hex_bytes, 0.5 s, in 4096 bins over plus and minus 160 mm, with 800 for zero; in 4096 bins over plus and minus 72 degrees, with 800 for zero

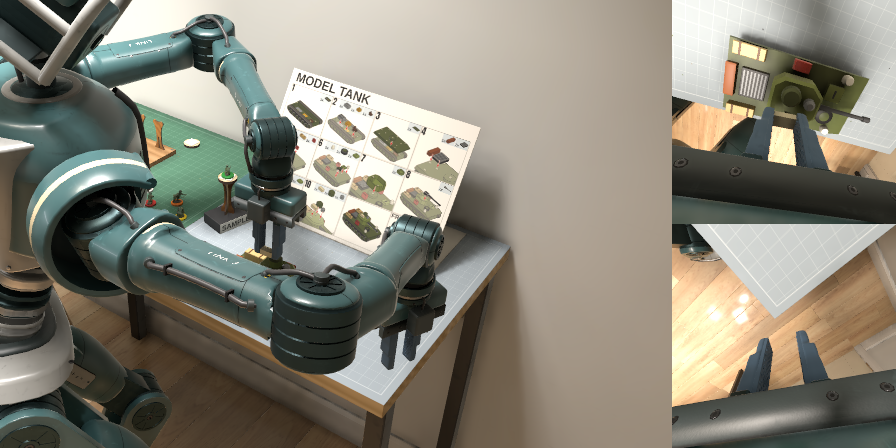R 151 790 840, 1 100 -1, 85 0 53, 29. L -59 759 1051, -1 100 1, 88 1 -47, 23. Base. Camera 888, 4 56 83, 100 -7 0

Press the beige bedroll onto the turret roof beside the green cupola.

800800800800800800BD67B48278AB7F77FA84BDCD800800800
